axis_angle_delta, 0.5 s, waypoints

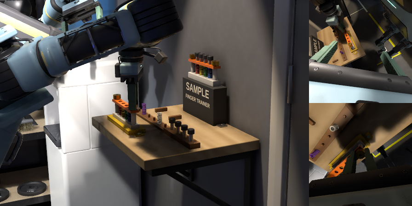R 400 -90 81, 0 0 -100, -47 -88 0, 22. L 341 198 259, -16 -77 -61, -80 47 -38, 110. Camera -46 -1386 443, 35 90 -25, 93 -37 -2

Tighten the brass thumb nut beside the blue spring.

right position: 0.0 0.0 0.0; rotation: 0.00 0.00 1.00 19.0; gripper: 3.7
left position: 0.0 0.0 0.0
